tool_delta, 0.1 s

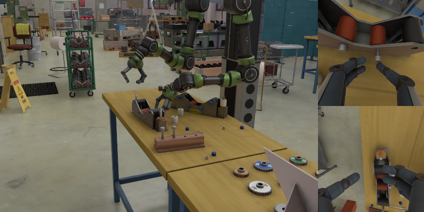R -147 415 1726, -14 98 -11, 88 18 44, 45, tips 0 -31 129, 12 31 131, -12 30 131. L -6 552 1663, -54 84 -11, -45 -18 87, 22, tips 0 20 145, 12 -19 146, -12 -19 147. Base. Camera 595, 0 30 95, 100 0 0

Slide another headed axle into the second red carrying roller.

R500500500500500500501t500500500i500499500m500500500 L507493505500500500499t500500500i500500500m500500500 B500500500
